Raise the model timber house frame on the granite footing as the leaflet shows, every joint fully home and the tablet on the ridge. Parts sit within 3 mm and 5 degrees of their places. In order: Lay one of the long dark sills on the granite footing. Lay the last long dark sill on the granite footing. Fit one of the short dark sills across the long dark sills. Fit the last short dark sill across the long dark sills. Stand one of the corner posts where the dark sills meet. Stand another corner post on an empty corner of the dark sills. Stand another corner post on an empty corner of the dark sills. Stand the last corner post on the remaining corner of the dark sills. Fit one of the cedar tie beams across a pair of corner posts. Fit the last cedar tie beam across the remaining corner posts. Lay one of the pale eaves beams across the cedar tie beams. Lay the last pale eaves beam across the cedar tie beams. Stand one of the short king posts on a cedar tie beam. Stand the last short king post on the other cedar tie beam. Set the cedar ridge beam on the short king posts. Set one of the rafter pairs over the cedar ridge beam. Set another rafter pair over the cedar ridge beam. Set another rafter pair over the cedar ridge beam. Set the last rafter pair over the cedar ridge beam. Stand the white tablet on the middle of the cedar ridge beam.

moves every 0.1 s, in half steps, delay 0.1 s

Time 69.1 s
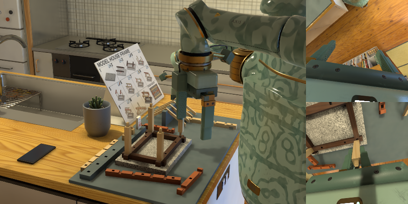C520 R525644617500600499540501592017e591582648 L519585456500600500535500406110e575534411

hold
R499504502
R496508505503500499500
R497510503
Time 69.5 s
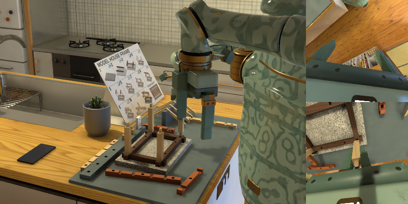C520 R525645617500600500540500592017e591582648 L519585456500600500535500406110e574533411

R500510500
R502512501
R502512501
R500512500
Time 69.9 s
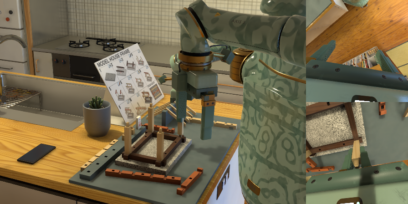C520 R525647618500600501540499592017e590582648 L519585456500600500535500406110e574533411

R500510500
R501510498
R501510498
hold
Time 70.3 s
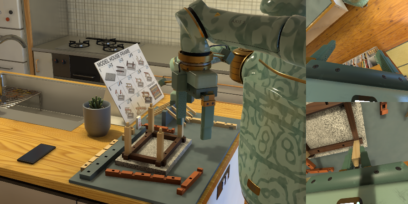C520 R525650618500600501540499592017e590583649 L519585456500600500535500406110e574533411

R500500500
hold
hold
hold
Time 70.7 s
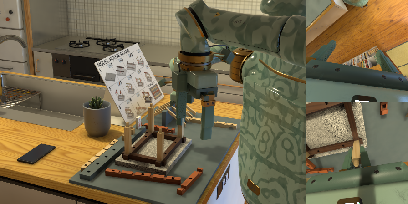C520 R525650618500600501540499592017e589583649 L519585456500600500535500406110e574533411

R502500501499500502514
hold
hold
R500500500
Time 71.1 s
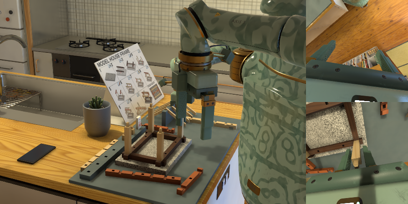C520 R525650618499600500540500592031e590583648 L519585456500600500535500406110e574533411

R500496500
R500474500e503498499
R502448501e507486498
R499424502e504474499
R497414508e503468499
